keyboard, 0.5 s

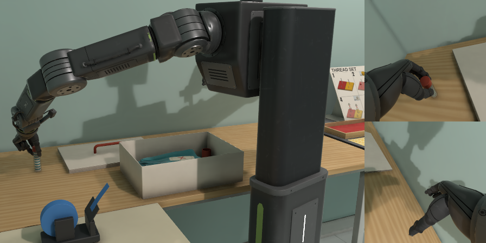R 128 250 1597, 0 100 0, -74 0 67, 81, tips 12 -11 103, 17 85 105, 3 89 105, -11 91 102, -23 88 86. L -488 424 1230, 21 94 27, 78 0 -62, 18, tips 12 -22 105, 21 -51 106, 6 -53 105, -8 -34 48, -18 -34 44. Base. Camera 492, 0 25 97, 100 0 0

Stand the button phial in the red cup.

L> r5 x15 ring -1 -1 -1 little 0 -1 -1
